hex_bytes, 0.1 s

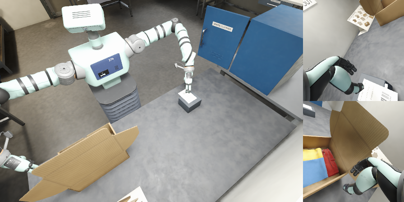R -540 637 171, -4 98 17, 87 12 -47, 34, tips 13 16 104, 18 63 105, 4 63 105. L 174 752 661, 0 100 -9, -3 9 100, 35, tips 13 -16 104, 18 -63 105, 3 -63 105. Base. Camera 925, -6 79 61, 100 7 0

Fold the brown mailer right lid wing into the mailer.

7A28167867BF83E87D98280080080080080080080080080080080080080080080090E800800800800800800800800800800800800
